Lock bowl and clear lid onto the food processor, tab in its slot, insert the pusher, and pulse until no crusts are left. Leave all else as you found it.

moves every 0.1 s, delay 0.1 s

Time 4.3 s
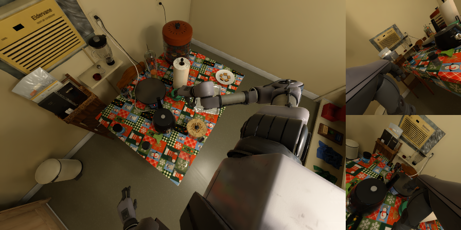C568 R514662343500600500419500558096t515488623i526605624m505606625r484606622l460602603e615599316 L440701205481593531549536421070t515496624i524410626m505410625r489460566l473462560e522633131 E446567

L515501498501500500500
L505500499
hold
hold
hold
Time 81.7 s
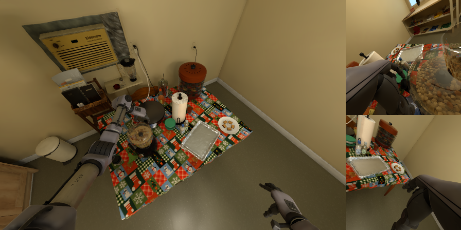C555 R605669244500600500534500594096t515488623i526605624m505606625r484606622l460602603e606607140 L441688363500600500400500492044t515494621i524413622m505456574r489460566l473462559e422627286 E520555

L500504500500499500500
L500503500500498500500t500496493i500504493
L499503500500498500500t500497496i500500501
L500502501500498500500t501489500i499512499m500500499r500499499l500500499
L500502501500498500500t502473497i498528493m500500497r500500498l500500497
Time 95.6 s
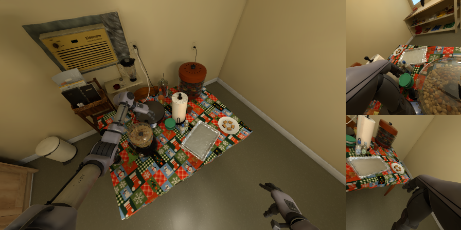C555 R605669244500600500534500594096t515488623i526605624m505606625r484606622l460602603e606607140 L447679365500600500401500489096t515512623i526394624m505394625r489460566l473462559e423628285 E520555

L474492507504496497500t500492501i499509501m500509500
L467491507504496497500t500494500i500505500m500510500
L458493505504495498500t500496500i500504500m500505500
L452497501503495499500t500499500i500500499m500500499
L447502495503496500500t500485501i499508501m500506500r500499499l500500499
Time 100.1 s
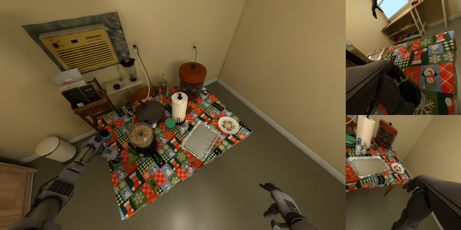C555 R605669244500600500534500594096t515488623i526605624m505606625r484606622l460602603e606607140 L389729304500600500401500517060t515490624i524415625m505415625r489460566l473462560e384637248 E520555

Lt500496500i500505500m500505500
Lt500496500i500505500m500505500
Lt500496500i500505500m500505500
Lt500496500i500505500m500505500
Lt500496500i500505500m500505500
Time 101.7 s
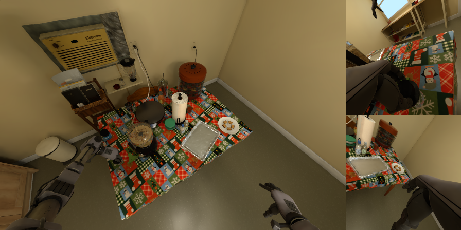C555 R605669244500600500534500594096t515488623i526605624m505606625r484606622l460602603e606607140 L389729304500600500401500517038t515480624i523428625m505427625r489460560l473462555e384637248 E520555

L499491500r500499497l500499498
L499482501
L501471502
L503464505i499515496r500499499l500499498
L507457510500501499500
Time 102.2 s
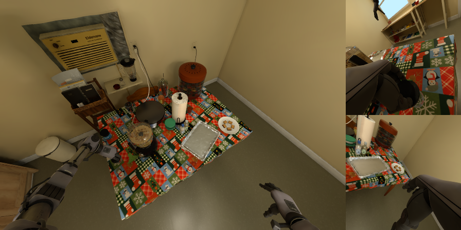C555 R605669244500600500534500594096t515488623i526605624m505606625r484606622l460602603e606607140 L389721305499600500401500517037t515480624i523428625m505427625r488459557l473461553e379634244 E520555

L510454516500502499500
L512452520500503499500
L512453521500503500500
L512452522500503500500
L512453522
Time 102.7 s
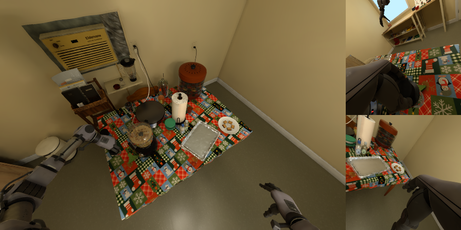C555 R605669244500600500534500594096t515488623i526605624m505606625r484606622l460602603e606607140 L395697314500600500402499521037t515480624i523428625m505427625r488458556l472461551e369622246 E520555

L512453521499502499500
L511452519499503499500
L511451519500503500500
L510451518500502500500
L512450516
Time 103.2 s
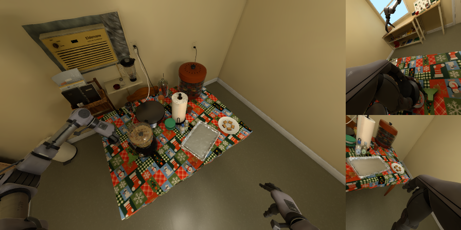C555 R605669244500600500534500594096t515488623i526605624m505606625r484606622l460602603e606607140 L401672324500600500403500525037t515480624i523428625m505427625r488458556l472461551e367614254 E520555

L513450514
L515450513
L518453512500499500500
L525456511500497500500t504472492r500499499l500499500
L531462510500496500500
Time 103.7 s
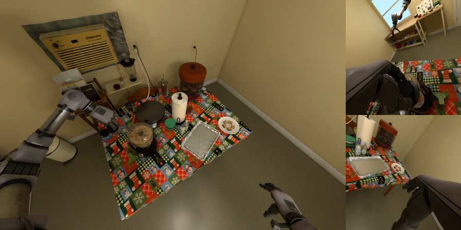C555 R605669244500600500534500594096t515488623i526605624m505606625r484606622l460602603e606607140 L408646331500600500403500525037t515480624i523428625m505427625r488458556l472461551e368608262 E520555

L537475508500495499500
L539488506500495499500
L536499504
L529504503500498500500
L519506502
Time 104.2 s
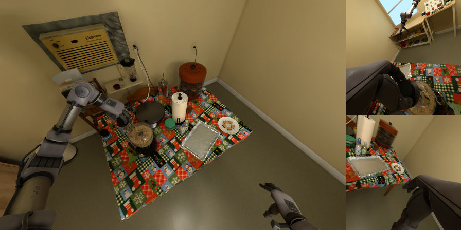C555 R605669244500600500534500594096t515488623i526605624m505606625r484606622l460602603e606607140 L427638334500600500402500518037t516480624i523428625m505427625r488457555l472460551e378616270 E520555

L512504501500499500500
L507502500
hold
hold
hold
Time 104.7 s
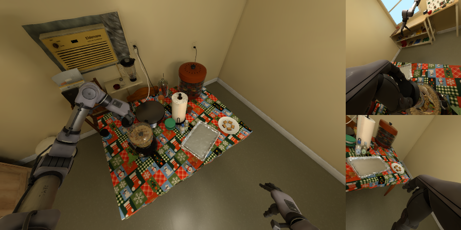C555 R605669244500600500534500594096t515488623i526605624m505606625r484606622l460602603e606607140 L431639334500600500401500517037t516480624i523428625m505427625r488457555l472460551e384621271 E520555

hold
hold
hold
L499501500
L498504500499500500500
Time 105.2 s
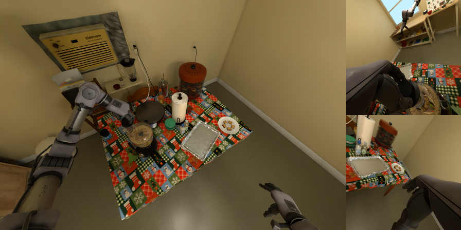C555 R605669244500600500534500594096t515488623i526605624m505606625r484606622l460602603e606607140 L431639334500600500401500517037t516480624i523428625m505427625r488457555l472460551e384621271 E520555

L496508500498500499500
L497511500
L498511500
L500510500
L500510501
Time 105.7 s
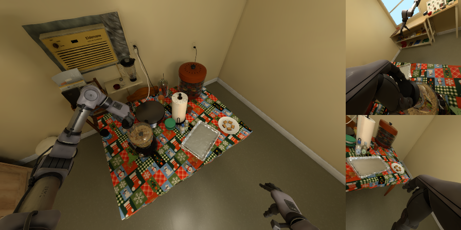C555 R605669244500600500534500594096t515488623i526605624m505606625r484606622l460602603e606607140 L430644334501600498401501517037t516480624i523428625m505427625r488457555l472460551e384622270 E520555

L500511501
L500512500
L500516500
L500520500
L501522500
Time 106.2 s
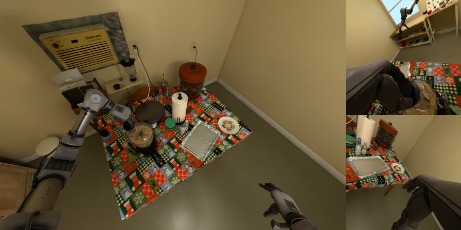C555 R605669244500600500534500594096t515488623i526605624m505606625r484606622l460602603e606607140 L430651335501600498401501517037t516480624i523428625m505427625r488457555l472460551e385625269 E520555

L500523500
L500519500
L500513500t502478495i499511498m500511497
L500506500t501493499i500504499m500504499
Lt500501500i500499500m500499500
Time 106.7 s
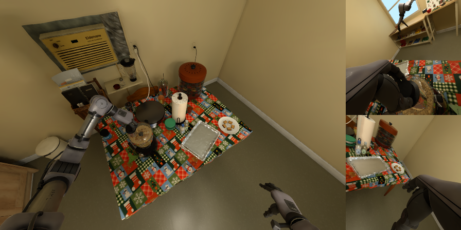C555 R605669244500600500534500594096t515488623i526605624m505606625r484606622l460602603e606607140 L430660335501600498401502517038t516480624i523428625m505427625r488457555l472460551e388629267 E520555

hold
Li500499500m500499500
Lt500500499i500499500m500499500
Lt500502500i500497500m500497500
Lt500506500i501493500m500493500r500501503l500501502
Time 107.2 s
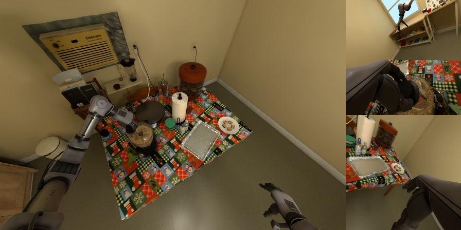C555 R605669244500600500534500594096t515488623i526605624m505606625r484606622l460602603e606607140 L430660334501600498401501517043t516483624i523425625m505425625r488457555l472460551e388629266 E520555

Lt500509500i501491500m500490500r500503506l500501504
Lt500510500i501490500m500490500r500502507l500501504
Li501493500r500502506l500501505
Lr500500505l500501504
Ll500501504
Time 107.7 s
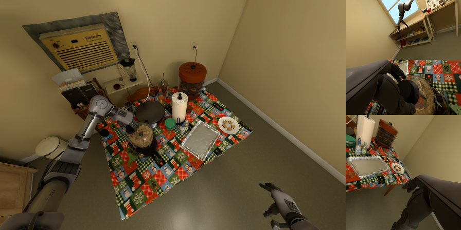C555 R605669244500600500534500594096t515488623i526605624m505606625r484606622l460602603e606607140 L430660334501600498401501517065t515494624i524414625m505413625r489460563l473461557e388629266 E520555

Lr500500502l500501502
hold
hold
hold
hold
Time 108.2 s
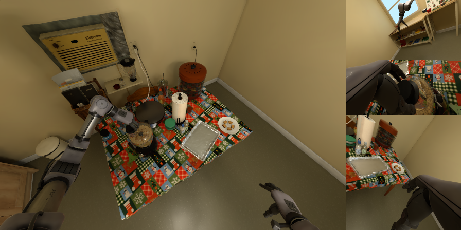C555 R605669244500600500534500594096t515488623i526605624m505606625r484606622l460602603e606607140 L430660334501600498401501517067t515495624i524413625m505413625r489460566l473462559e388629266 E520555

hold
hold
L500490500
L499480501500499501500t500497500i500501500m500502500
L497470504502497502500t500493500i500505500m500505500
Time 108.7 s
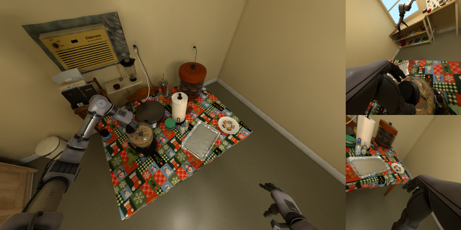C555 R605669244500600500534500594096t515488623i526605624m505606625r484606622l460602603e606607140 L430658334501600498401501516067t515495624i524413625m505413625r489460566l473462559e388629267 E520555

L494467507503493504500t500490500i499508500m500509500
L489474513506485507500t500489500i499511500m500510500
L484485518509479509500t500489500i499511500m500511500
L482496519511476509500t500490500i499511500m500511500
L480503519512476509500t500491500i499511500m500511500
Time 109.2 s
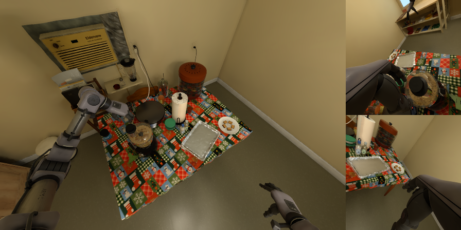C555 R605669244500600500534500594096t515488623i526605624m505606625r484606622l460602603e606607140 L424646341489599507401490492040t515481624i523426626m505426625r489460566l473462559e382622267 E520555

L479508517513475509500t500491500i499506500m500505500
L478512516514475508500t500496500i499506500m500505500
L477515513515476507500t500497500m500504500
L476518510516476507500t500501500i500502500m500501500
L474522504517477507500t500492498i500505498m500504498r500500499l500500499
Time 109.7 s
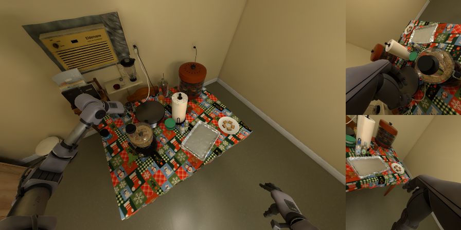C555 R605669244500600500534500594096t515488623i526605624m505606625r484606622l460602603e606607140 L412651350470593520416484448021t515472624i522436626m505436626r489460566l473462559e377624259 E520555

L473526497518478506500t499500500i500501500m500501500r500500501l500500501
L472531487519480506500t500497500i500502500m500502500r500500501l500500501
L473536479520482507500t501490497i500505499m500505498r500500498l500500499
L476538469519486507500t500500501i500499500m500499500r500500499l500500499
L478539461517489506500t500502501r500500501l500500499
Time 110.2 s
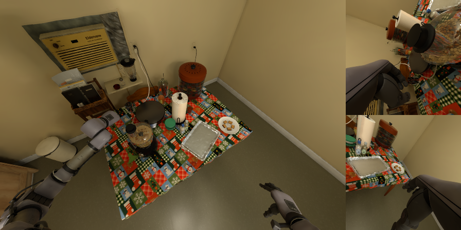C555 R605669244500600500534500594096t515488623i526605624m505606625r484606622l460602603e606607140 L398665345450580534442499419009t516464623i522441625m505440624r489460565l473462559e373630240 E520555

L482538456513494506500r500500501l500500501
L487537454510498507500m500499501r500500501
L493536453508501507500
L496535452506503506500
L500534453505505506500
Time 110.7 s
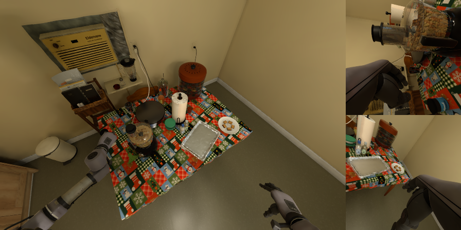C555 R605669244500600500534500594096t515488623i526605624m505606625r484606622l460602603e606607140 L391683323440566546447510416017t515469624i522437625m505437626r489460566l473462560e373632213 E520555

L503534454503507506500
L506536454501509506500
L507536455500511506500
L508537458500512506500
L509539458500512505500
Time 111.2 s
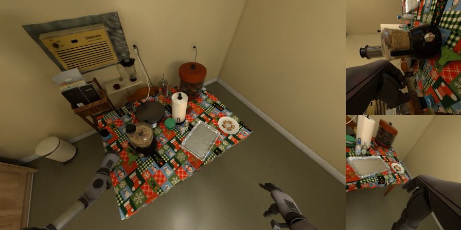C555 R605669244500600500534500594096t515488623i526605624m505606625r484606622l460602603e606607140 L394700300441557557434506425017t515469624i522437625m505437626r489460566l473462560e374629196 E520555

L509540460499513505500
L508540462499513505500
L507537464500513504500
L507533466501512502500
L506525472500510501500
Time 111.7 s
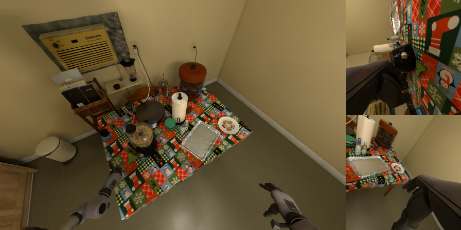C555 R605669244500600500534500594096t515488623i526605624m505606625r484606622l460602603e606607140 L399720279450552569419500442017t515469624i522437625m505437626r489460566l473462560e378630190 E520555

L505517480500507500500
L503509489500504499500
hold
hold
hold
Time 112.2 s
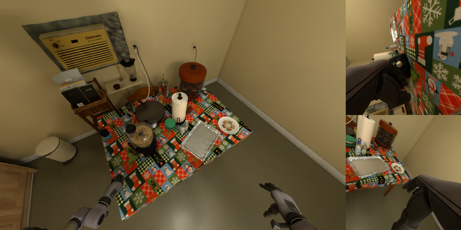C555 R605669244500600500534500594096t515488623i526605624m505606625r484606622l460602603e606607140 L400726272456552574414500449017t515469624i522437625m505437626r489460566l473462560e380631188 E520555

L500500501
hold
hold
L499500501
hold
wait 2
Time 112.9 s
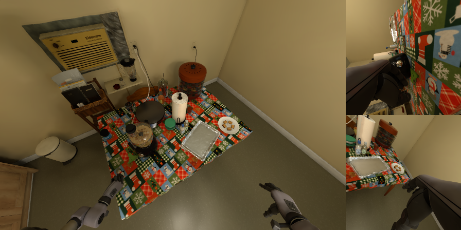C555 R605669244500600500534500594096t515488623i526605624m505606625r484606622l460602603e606607140 L400726272456552573414500449017t515469624i522437625m505437626r489460566l473462560e380631189 E520555

hold
B498501494
B495504483
B491508469
B487512456
B483515446
B480517436
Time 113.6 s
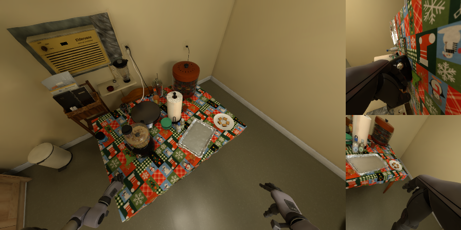C555 R609670238500600500536500593096t515488623i526605624m505606625r484606622l460602603e608608134 L405727270458552574413500451017t515469624i522437625m505437626r489460566l473462560e383632187 E520555

B479519429
B478521423
B477522421
B475522418
B476521421
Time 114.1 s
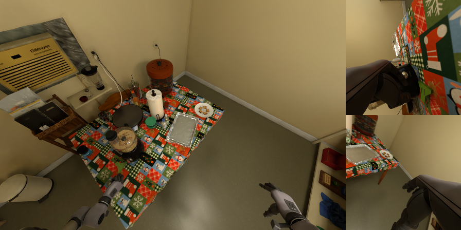C555 R609666240500600500537500593096t515488623i526605624m505606625r484606622l460602603e606604136 L406723276459552575412500452017t515469624i522437625m505437626r489460566l473462560e382628193 E520555

B478521425
B479520428
B482517438
B484514447
B487511457
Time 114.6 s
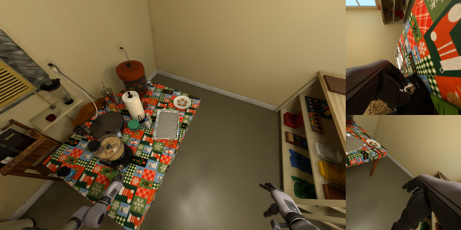C555 R606669246500600500536500593096t515488623i526605624m505606625r484606622l460602603e605606142 L402725279458552574413500451017t515469624i522437625m505437626r489460566l473462560e380630196 E520555

B491508469
B495504482
hold
hold
hold
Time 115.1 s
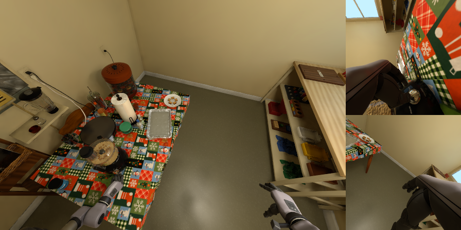C555 R608667244500600500534500594096t515488623i526605624m505606625r484606622l460602603e608604140 L403723274457552574414500449017t515469624i522437625m505437626r489460566l473462560e382628190 E520555

hold
hold
E501500
E516500
E544500
E578499
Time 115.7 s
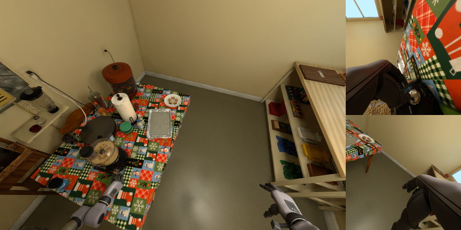C555 R608667244500600500535500594096t515488623i526605624m505606625r484606622l460602603e608604140 L403723274457552574414500449017t515469624i522437625m505437626r489460566l473462560e382628190 E521555

E602499
E607498
E592499
E561499
hold
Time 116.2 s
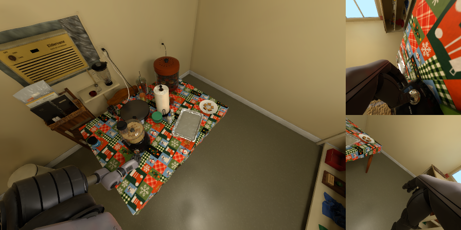C555 R602669202500600500570500572096t515488623i526605624m505606625r484606622l460602603e560606107 L428726312491552585401500489017t515469624i522437625m505437626r489460566l473462560e375630244 E547555

hold
hold
hold
hold
hold
L501504508
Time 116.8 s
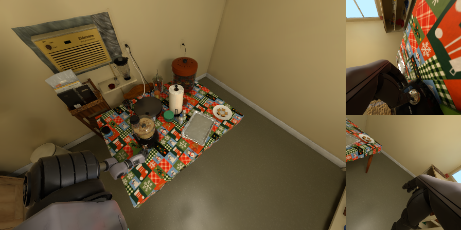C554 R598668182500600500580500561096t515488623i526605624m505606625r484606622l460602603e543605094 L441725317503552585400500504017t515469624i522437625m505437626r489460566l473462560e379629257 E553555

L502508515
L503510520
L501510518
L500509516500500500500
L501508514
